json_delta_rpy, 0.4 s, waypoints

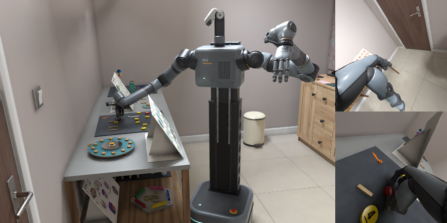R 76 -761 14, 0 0 -100, -83 -56 0, 13, tips 17 24 108, 26 65 109, 6 44 75, -13 40 67. L 477 375 451, 0 0 -100, -100 0 0, 96, tips 17 13 122, 29 -106 123, 6 -107 125, -18 -107 121. Base. Camera 1896 460 736, -87 -39 -30, -39 92 -5

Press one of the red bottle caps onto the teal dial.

{"right": {"position": {"x": 26.9, "y": 0.7, "z": 15.0}, "rotation": {"roll": 0.1, "pitch": 0.0, "yaw": 0.0}, "grip": 0.00, "thumb": {"thumb_x": 1.0, "thumb_y": 5.4, "thumb_z": -1.9}, "index": {"index_x": 0.0, "index_y": -5.0, "index_z": -1.5}, "middle": {"middle_x": 0.0, "middle_y": 0.0, "middle_z": -3.0}, "ring": {"ring_x": 0.0, "ring_y": 0.0, "ring_z": -3.0}}, "left": {"position": {"x": 0.1, "y": -0.5, "z": 0.8}}, "base": {"forward": -0.1, "left": 0.0, "turn_left": 0.0}}
